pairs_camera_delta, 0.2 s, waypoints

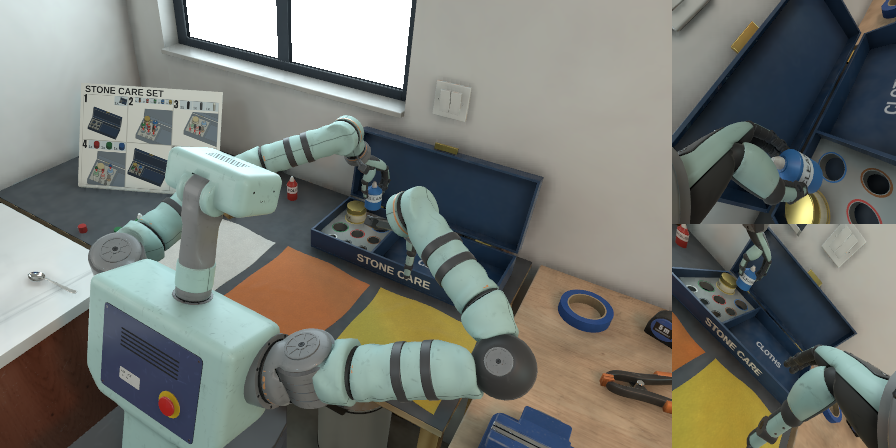R 166 74 1081, -3 82 57, 54 -47 70, 81, tips 13 -10 103, 18 89 104, 3 90 105. L 97 -82 1366, -4 82 57, -80 32 -51, 35, tips 13 -13 104, 19 -61 105, 3 -60 105. Base. Camera 849, 3 -82 -57

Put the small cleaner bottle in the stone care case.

R: position x=+0 y=+0 z=+0 | L: position x=+20 y=+20 z=+1 rotation rx=+0.3 ry=+3.6 rz=+1.9 grip=-15 thumb thumb_x=+3 thumb_y=-22 thumb_z=-5 index index_x=-2 index_y=+14 index_z=-4 middle middle_x=+0 middle_y=+7 middle_z=-2 | base forward=+0 left=+0 turn_left=+0.0
